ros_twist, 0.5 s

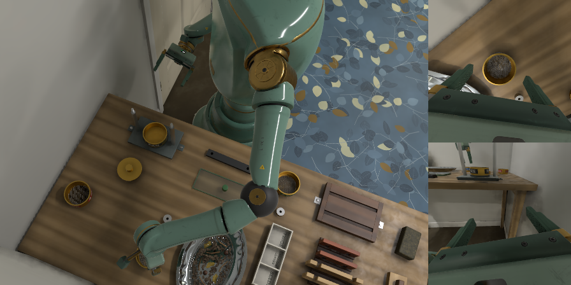R 291 -110 768, 63 76 -13, 76 -59 26, 110. L 476 555 872, 14 1 -99, 16 -99 1, 110. Base. Camera 388 727 2083, -14 -37 -92, -97 23 6

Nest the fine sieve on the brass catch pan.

right_twist: {linear: {x: 0.000, y: 0.000, z: 0.000}, angular: {x: 0.00, y: 0.00, z: 0.00}}
right_gripper: {position: 0.110}
left_twist: {linear: {x: 0.000, y: 0.000, z: -0.014}, angular: {x: 0.00, y: 0.00, z: 0.00}}
left_gripper: {position: 0.110}
cmd_vel: {linear: {x: 0.000, y: 0.000}, angular: {z: 0.000}}
